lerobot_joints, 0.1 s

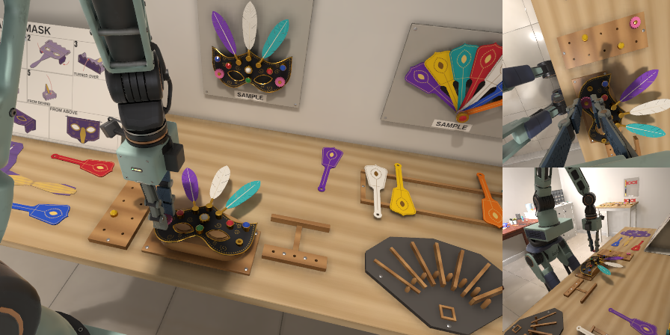R joints 19 26 23 135 -25 24 -65, 365 8 98, -1 0 -100, 100 -2 -1, 22. Torso joints 362. Camera -31 -232 615, 73 14 -67, 21 -98 3
{"j1.pos": 19.4, "j2.pos": 25.9, "j3.pos": 22.8, "j4.pos": 134.6, "j5.pos": -24.8, "j6.pos": 23.8, "j7.pos": -64.8, "grip.pos": 16, "t1.pos": 361.8}

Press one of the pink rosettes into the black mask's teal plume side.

{"j1.pos": 28.5, "j2.pos": 26.6, "j3.pos": 23.0, "j4.pos": 133.3, "j5.pos": -25.2, "j6.pos": 24.4, "j7.pos": -73.6, "grip.pos": 0, "t1.pos": 361.8}
